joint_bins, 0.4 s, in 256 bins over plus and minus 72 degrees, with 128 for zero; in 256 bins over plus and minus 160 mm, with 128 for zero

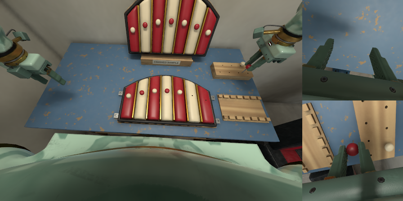R joints 114 67 -108 94 -117 100 -95, 505 -424 122, 1 -1 -100, 100 -1 1, 21. L joints 83 89 -73 123 124 -109 68, 376 419 126, 0 0 -100, 0 -100 0, 68. Torso joints 265. Base. Head 3 66. Camera 156 3 471, 41 2 -91, 5 -100 0

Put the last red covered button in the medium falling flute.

127 124 131 161 125 128 165 0 128 128 128 128 128 129 128 157 129 128 128 128 128 128
